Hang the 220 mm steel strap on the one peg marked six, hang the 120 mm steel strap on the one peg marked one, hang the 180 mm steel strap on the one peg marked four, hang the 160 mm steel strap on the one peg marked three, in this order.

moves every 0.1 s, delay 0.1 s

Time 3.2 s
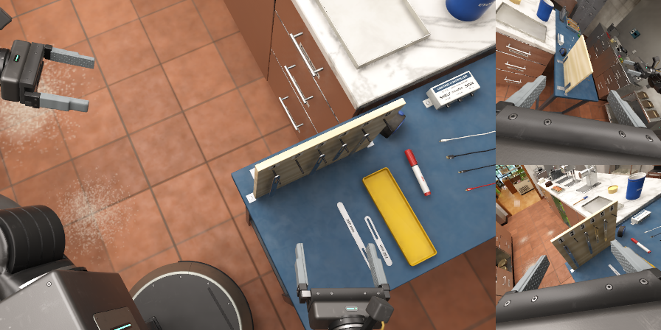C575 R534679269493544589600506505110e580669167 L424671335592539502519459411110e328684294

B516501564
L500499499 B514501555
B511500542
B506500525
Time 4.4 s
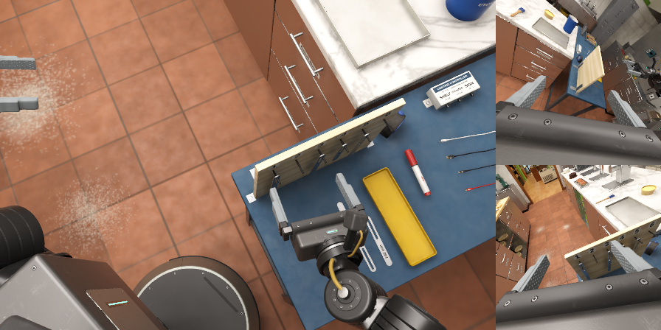C575 R525679289477544587597506523110e589669197 L405671335590538519535459415110e317684277

R501505497501499500500
R501513495502498500500
R502522493503497500500
R502529491504496500479
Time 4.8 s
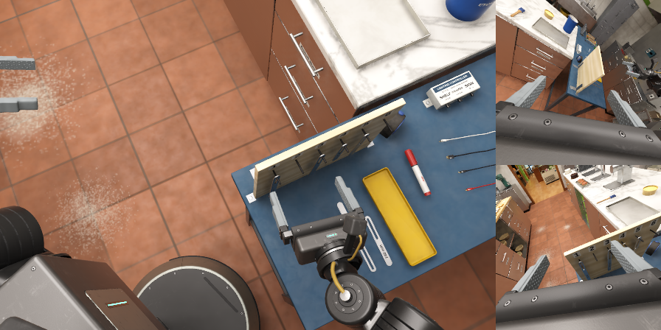C575 R525683288476543587597506524110e589673195 L405671335590538518535459415110e317684277

R501539491505495500500
R498546492506494501460
R496552497508493501460
R494556502508493501460
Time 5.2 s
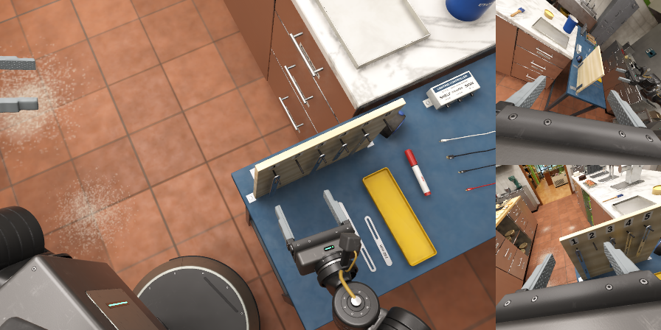C575 R524702285467535588594504534073e581702177 L405671334590539518535459415110e317683277

R491553508508493500463
R489547512508494500476
R489535518506496500500
R488523521503498500500
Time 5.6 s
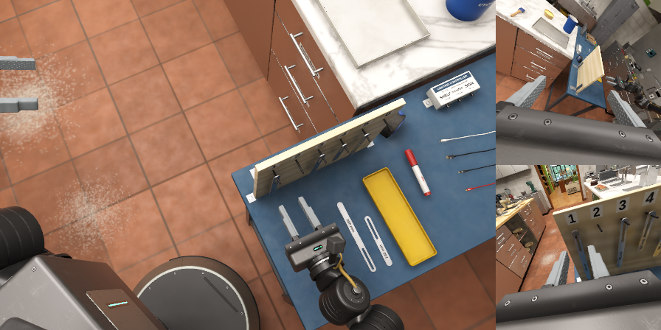C575 R521720288460527588591501541034e571717171 L405671334590539519535459415110e317683277

R490512519
R493507514
R497502507
hold
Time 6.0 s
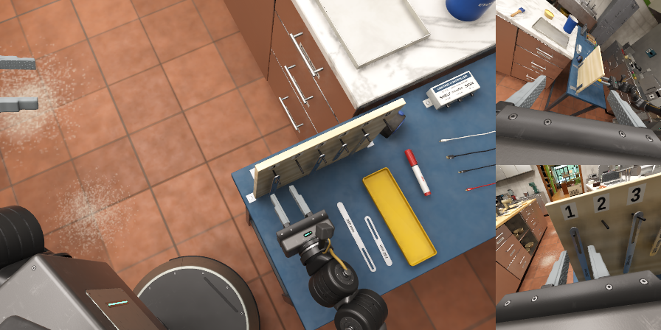C575 R517725296459526588591500542034e565723177 L405671335590539519535459415110e317684277

hold
hold
hold
R499502504
R498503507
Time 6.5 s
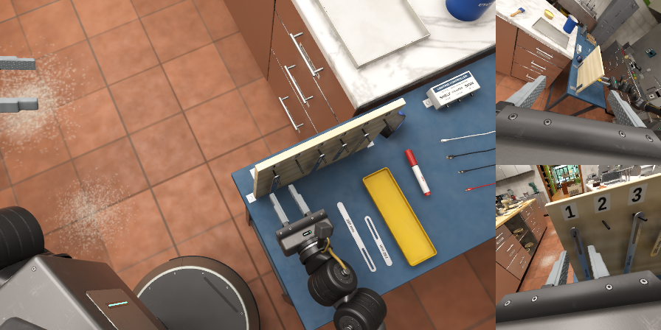C575 R517725296459526588591500542034e565723177 L405671334590538519535459415110e317684277

R496504511
R495504512
R494504512
R495503510
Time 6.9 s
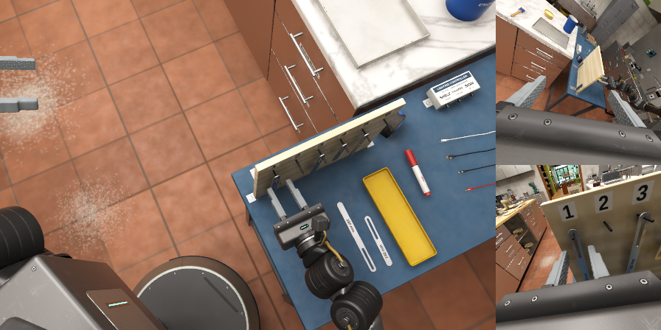C575 R516726300459526588591500542034e563724181 L405671334590538519535459415110e317684277

R496501507
R498501505
hold
hold
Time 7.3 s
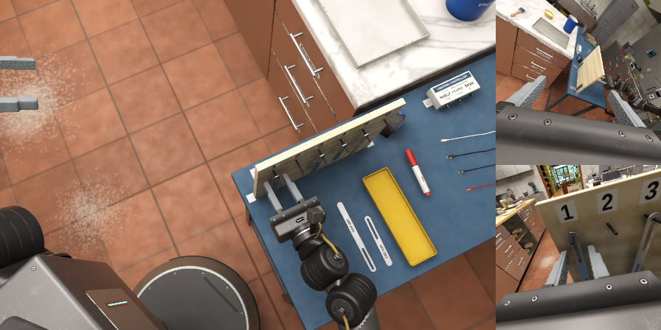C575 R514727303459526588591500542034e562725184 L405671334590538519535459415110e317684277

hold
R500500500500500500466
hold
hold
hold
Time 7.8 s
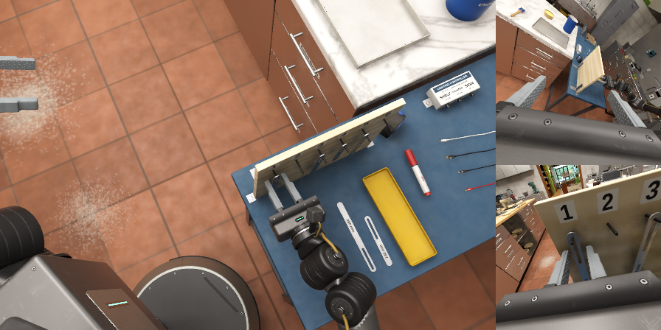C575 R514727303459526588591500542022e562725184 L405671334590538519535459415110e317684277

hold
hold
R500499499
R501497498
R502496496
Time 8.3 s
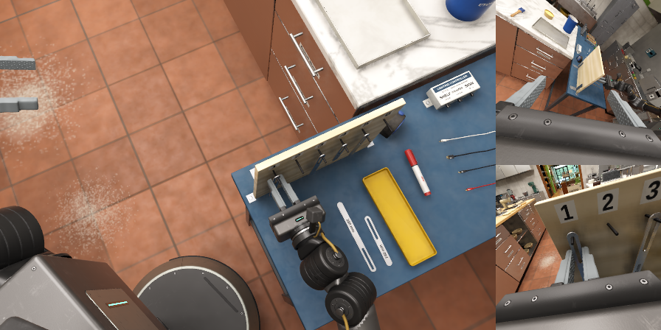C575 R514727303459526588591500542015e562725184 L405671335590538519535459415110e317684277

R504495492
R506496488
R507498485
R509500486
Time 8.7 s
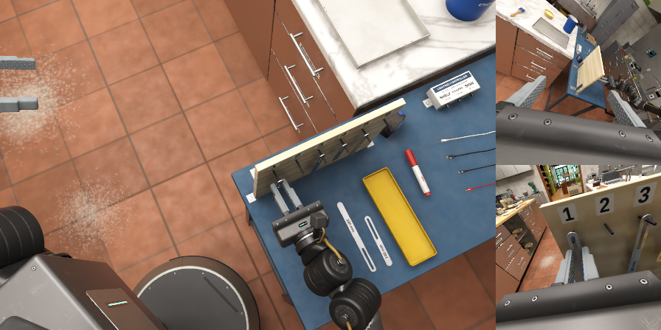C575 R516725299460526588591500542015e564724182 L405671335590538518535459415110e317684277

R513500489
R517500495
R523500502
R529500510
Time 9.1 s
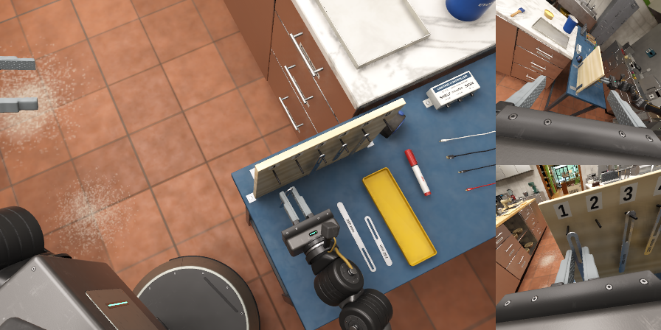C575 R523725296459526588591500542015e567721176 L405671334590538519535459415110e317684277

R535500515
R540500518
R543500520
R546499522
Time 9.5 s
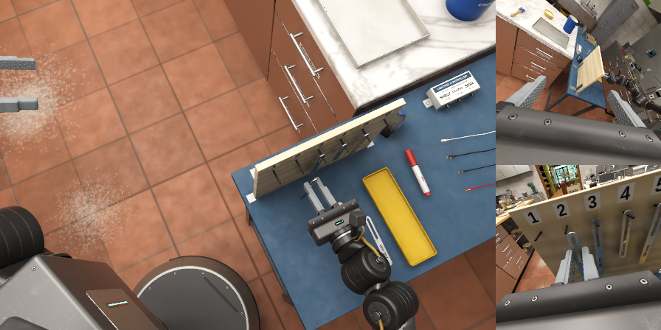C575 R539725303459526588591500542015e571716180 L405671334590538519535459415110e317684277

R547500523500500500500
R547500523
R548500523
R547499522
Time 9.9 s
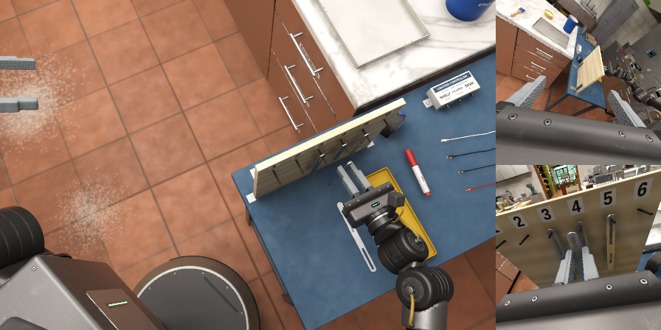C575 R558726312459526587590500543015e575708190 L405671334590539519535459415110e317684277

R543499521
R537500520
R532500521
R525500520
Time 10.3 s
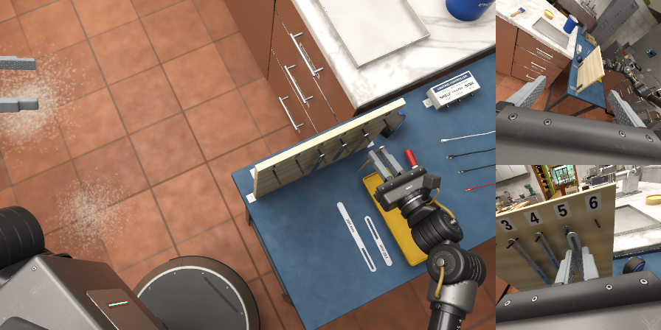C575 R573725320459525587590500543015e577701199 L405671334590539519535459415110e317684277

R518499518
R510500513
R504500507
R501500503
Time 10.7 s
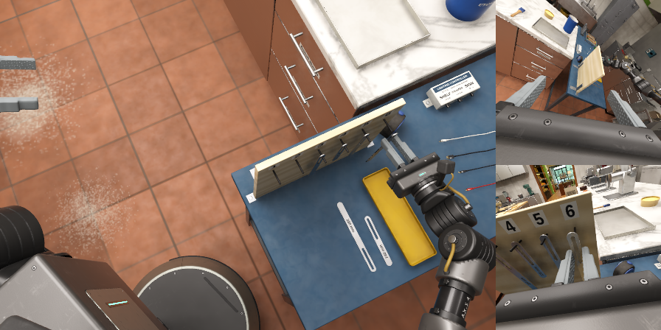C575 R579725326459526587591500542015e576693211 L405671335590539519535459416110e317684277

hold
hold
hold
R499500501
R499500502
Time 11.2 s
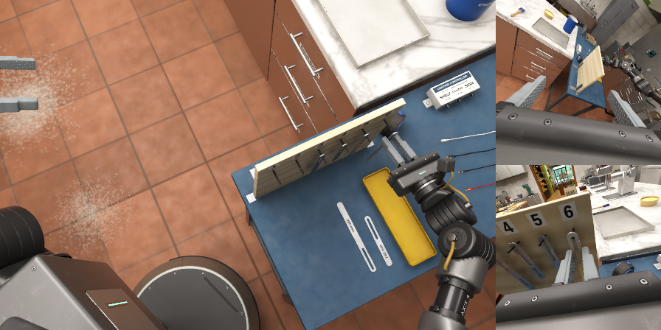C575 R579725327459526588591500542015e575693211 L405671335590538519535459415110e317684277

R497500504
R497500506
R496501509
R496502509
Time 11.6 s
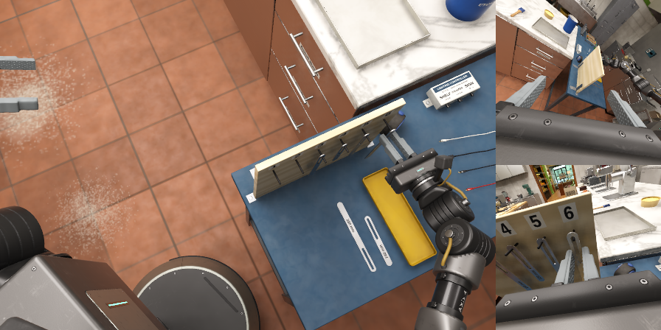C575 R578726329459526588591500542015e574693214 L405671334590539519535459415110e317684277

R495503508
R497503506
R498502504
R500502502
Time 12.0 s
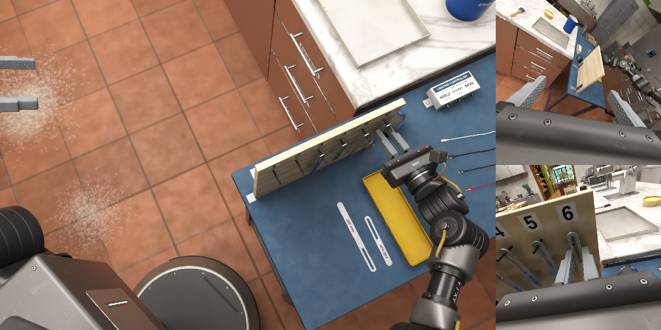C575 R576727332459526587591500542015e572692217 L405671335590538519535459415110e317684277

R500501501
hold
R500500500
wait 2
R500500500500500500519
hold
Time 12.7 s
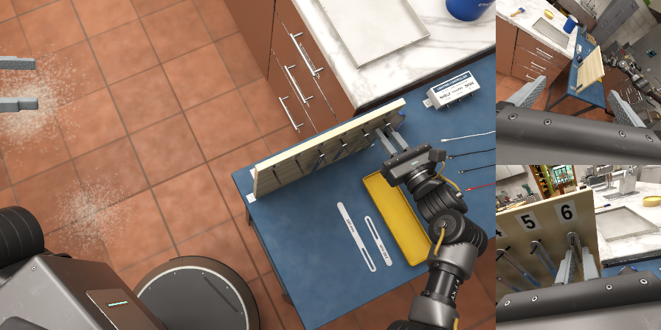C575 R576727332459526588591500542015e572692218 L405671334590538519535459415110e317684277

hold
hold
hold
hold
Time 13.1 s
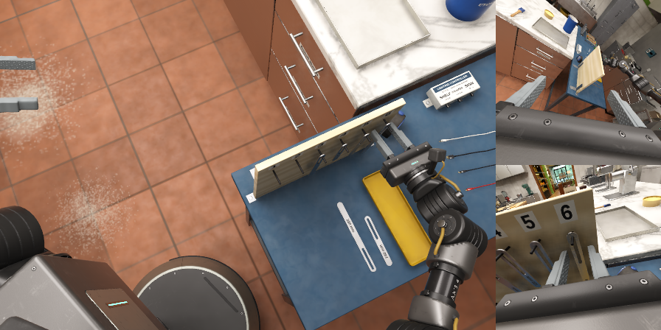C575 R576727333459526588591500542034e572692218 L405671335590538519535459415110e317684277

R501499497
R503497494
R506496489
R508495484
R506496481
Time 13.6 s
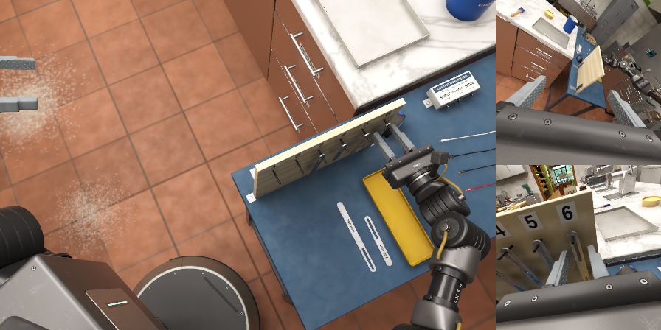C575 R578726330459526588591500542034e575693213 L405671335590538518535459415110e317684277

R501497480
R491499481
R482500483
R473500485
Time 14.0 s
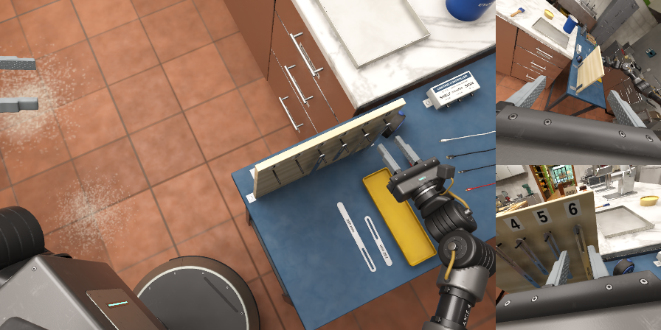C575 R577725322459526588591500542034e577698202 L405671334590538518535459415110e317684277

R468500485
R468499485e496520477
R468500486e494519481
R471500489e494516486
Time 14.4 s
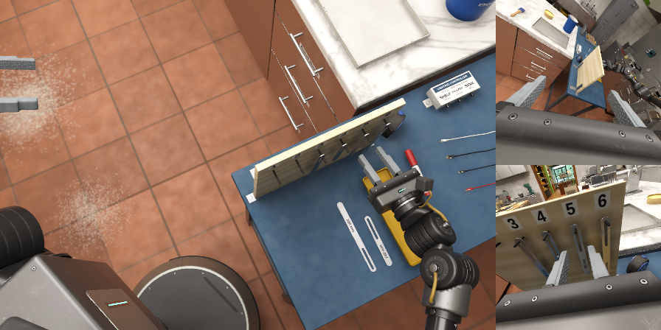C575 R566725317459526588591500542034e577704195 L405671334590538518535459415110e317684277

R476500492
R484500495
R492499498
R497500500
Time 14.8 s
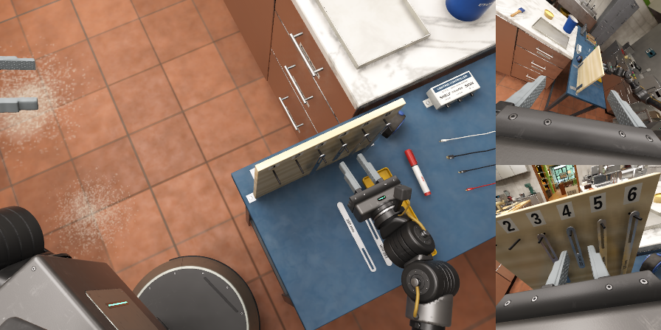C575 R556725313459526588591500542034e575709190 L405671334590538519535459415110e317684277

hold
hold
hold
R498501503
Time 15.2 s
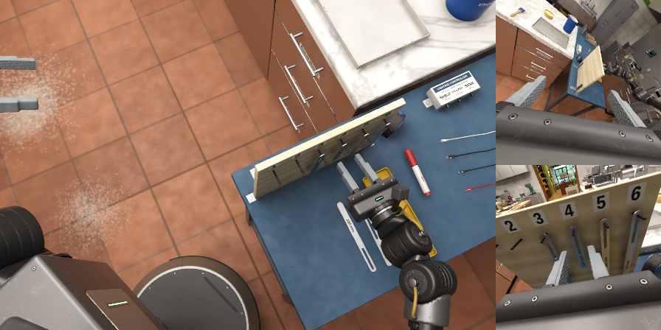C575 R555725313459526588591500542034e575709190 L405671334590539519535459415110e317684277

R496502507500499500500
R494503511
R494503513
R494503512
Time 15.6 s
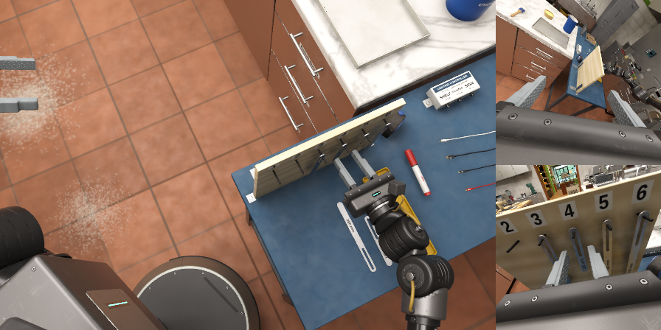C575 R553726316458526587590500543034e574709193 L405671334590539519535459415110e317683277

R496502510
R496502508
R498501505
R499501502
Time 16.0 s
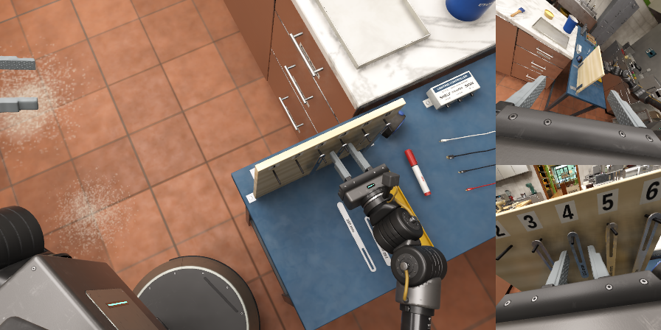C575 R552727320458526587590500543034e572709198 L405671334590538519535459415110e317684277

hold
R500500500500500500466
hold
hold
hold
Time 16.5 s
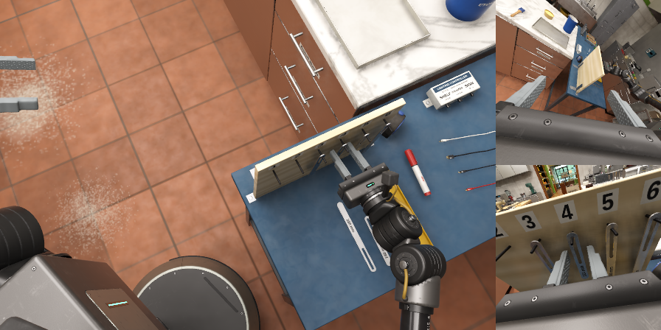C575 R552727321458526587590500543017e572709198 L405671334590538519535459415110e317684277

hold
hold
R500500499
R500498498
R501497497
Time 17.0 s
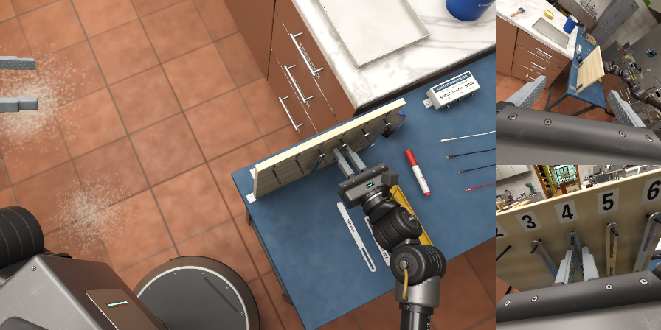C575 R552727320458526587590500543015e572709197 L405671335590538519535459415110e317684277

R503496494
R505496490
R507497486
R507498485
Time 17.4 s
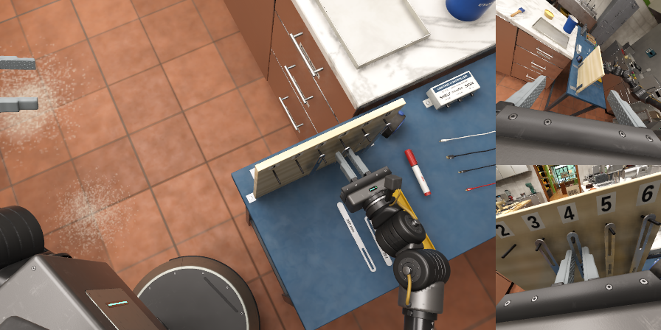C575 R553726317459526587590500543015e574709194 L405671335590538518535459415110e317684277

R502499483
R495500482
R485500481
R475500482
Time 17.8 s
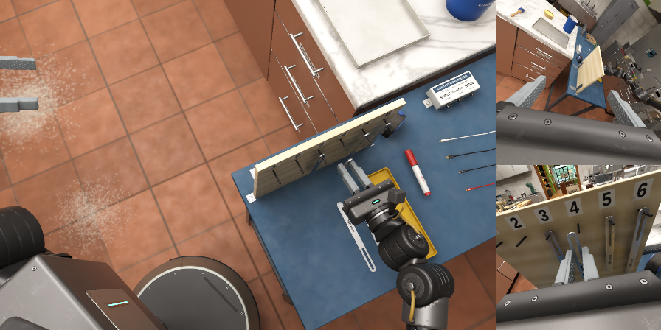C575 R552725310459526587590500543015e574710187 L405671335590539518535459415110e317684277

R466500481
R461500481
R459500480
R458500481
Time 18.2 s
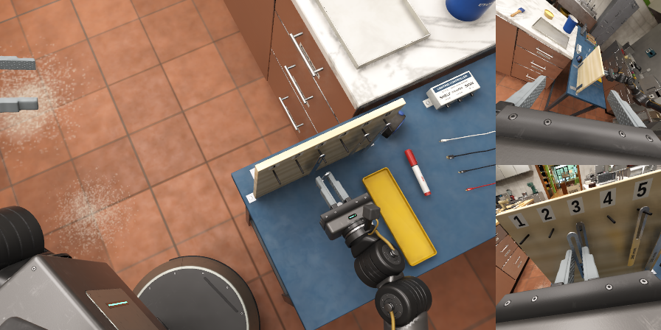C575 R539725303459526587590500543015e572714181 L405671334590538518535459415110e317684277

R458500484
R462500489
R468500493
R475500497
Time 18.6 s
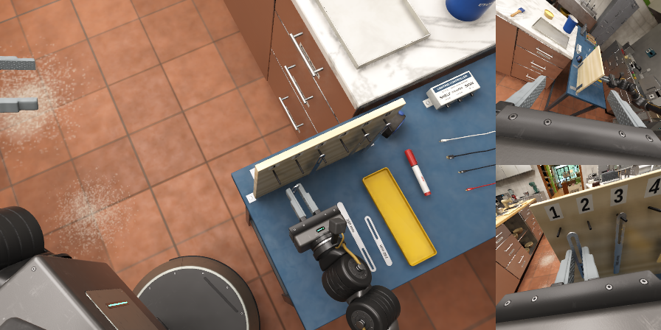C575 R521725297459526587590500543015e567721177 L405671334590538519535459415110e317683277

R485500500
R493500502
hold
hold
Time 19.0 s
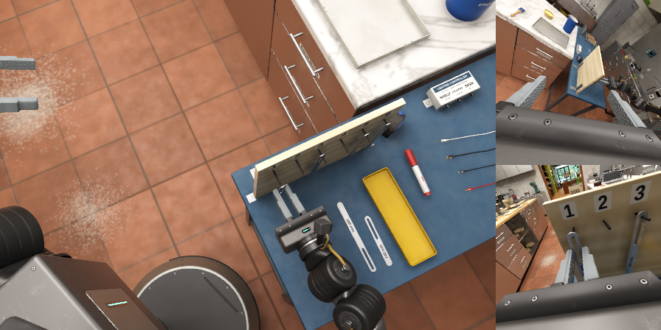C575 R517726297458526587590500543015e565723179 L405671335590538519535459415110e317683277

hold
R499500501
R499499502500501500500
R498499505
R497500507
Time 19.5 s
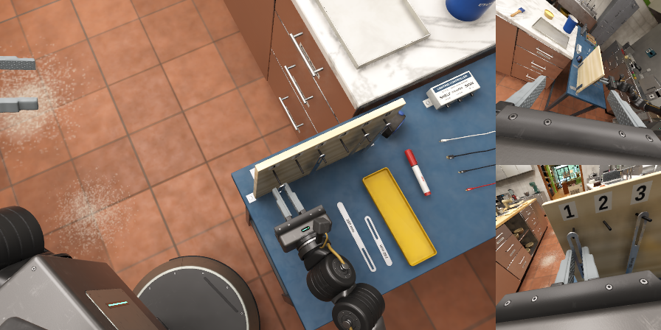C575 R517725298459526587591500542015e565723179 L405671334590538519535459415110e317684277

R496501509
R496502509
R496502508
R496503506
